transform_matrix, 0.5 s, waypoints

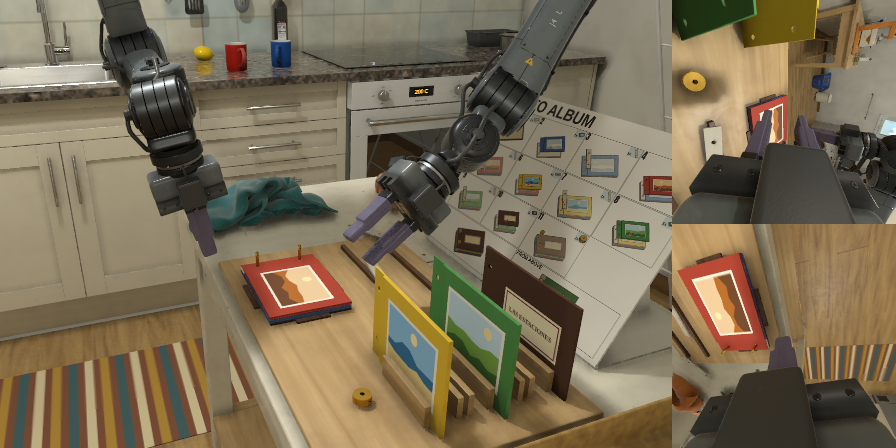R 308 -39 907, -6 20 -98, 33 -92 -21, 0. L 361 183 930, 36 -74 -57, 2 -61 79, 34. Base. Camera 1111 114 1283, -92 4 -40, 4 100 1
right matrix: 0.943 0.326 -0.065 0.308 0.332 -0.923 0.196 -0.039 0.004 -0.207 -0.978 0.907; gripper: 0.000
left matrix: 0.933 0.017 0.360 0.361 0.295 -0.610 -0.735 0.183 0.207 0.792 -0.574 0.930; gripper: 0.034
base: 0.000 0.000 0.000

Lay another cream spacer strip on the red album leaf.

right matrix: 0.943 0.325 -0.064 0.308 0.332 -0.923 0.196 -0.039 0.004 -0.206 -0.979 0.907
left matrix: 0.978 0.154 0.138 0.308 0.193 -0.919 -0.343 0.228 0.074 0.362 -0.929 0.894; gripper: 0.031
